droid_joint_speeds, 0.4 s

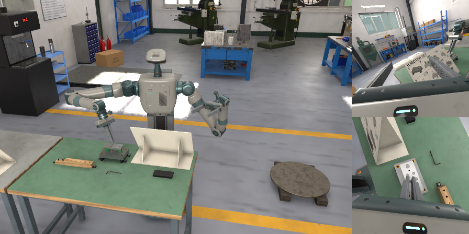R joints 71 77 -70 135 85 -70 7, 472 -302 987, 26 32 -91, 77 -63 0, 8. L joints 6 34 46 142 -80 77 -18, 442 317 1184, 71 -70 -7, -71 -70 -13, 128. Torso joints 716. Base. Camera 2177 189 2002, -90 -2 -44, -2 100 -1

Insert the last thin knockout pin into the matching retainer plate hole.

[-0.06, 0.00, -0.03, 0.00, -0.07, 0.05, 0.00, 1.00, 0.00, 0.00, 0.00, 0.00, 0.00, 0.00, 0.00, 0.00, 0.000, 0.000, 0.000, 0.000]
